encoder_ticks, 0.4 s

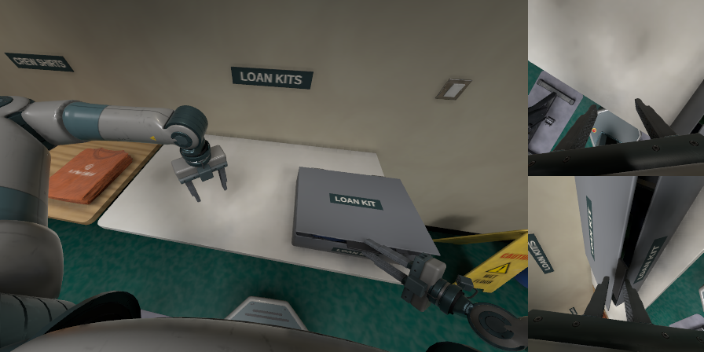R joints -6 91 -59 138 -72 -27 -127, 369 -302 147, 69 55 -47, -58 3 -82, 29. L joints 91 49 -92 136 -95 92 -56, 451 223 258, 8 6 -100, 61 -79 0, 80. Torso joints 805. Base. Head 7 49. Camera 131 8 728, 65 8 -75, 12 -99 0
1977,3086,1376,3619,1234,1736,607,29,3085,2607,998,3593,963,3091,1414,80,805,0,0,2048,2127,2603

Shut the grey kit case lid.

1963,3037,1364,3581,1204,1717,587,29,3084,2607,998,3593,963,3091,1414,80,806,0,0,2048,2127,2602
